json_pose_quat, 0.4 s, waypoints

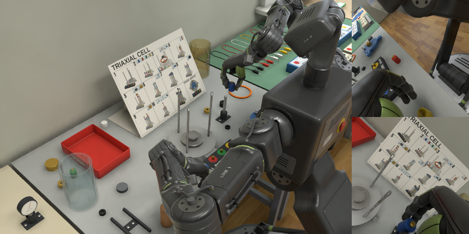R 311 -46 239, -1 -2 -100, 99 13 -1, 14, tips 16 31 124, 24 61 125, 6 59 125, -10 43 56, -22 42 51. L 192 281 65, -2 0 -100, 19 98 0, 33, tips 15 -23 125, 23 -71 125, 6 -71 125, -10 -41 66, -22 -39 59. Base. Camera -288 909 965, 53 -59 -62, -74 -67 1
{"right": {"position": [0.311, -0.046, 0.239], "rotation": [0.004, 0.659, 0.752, -0.010], "gripper": 0.014, "thumb": [0.016, 0.031, 0.124], "index": [0.024, 0.061, 0.125], "middle": [0.006, 0.059, 0.125], "ring": [-0.010, 0.043, 0.056], "little": [-0.022, 0.042, 0.051]}, "left": {"position": [0.192, 0.281, 0.065], "rotation": [0.009, -0.096, -0.995, 0.001], "gripper": 0.033, "thumb": [0.015, -0.023, 0.125], "index": [0.023, -0.071, 0.125], "middle": [0.006, -0.071, 0.125], "ring": [-0.010, -0.041, 0.066], "little": [-0.022, -0.039, 0.059]}, "base": [0.000, 0.000, 0.000]}

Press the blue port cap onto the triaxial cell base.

{"right": {"position": [0.274, 0.109, 0.235], "rotation": [0.002, 0.592, 0.806, -0.008], "gripper": 0.000, "thumb": [0.016, 0.041, 0.121], "index": [0.023, 0.055, 0.123], "middle": [0.006, 0.053, 0.123]}, "left": {"position": [0.191, 0.281, 0.065], "ring": [-0.010, -0.040, 0.065], "little": [-0.021, -0.039, 0.058]}}
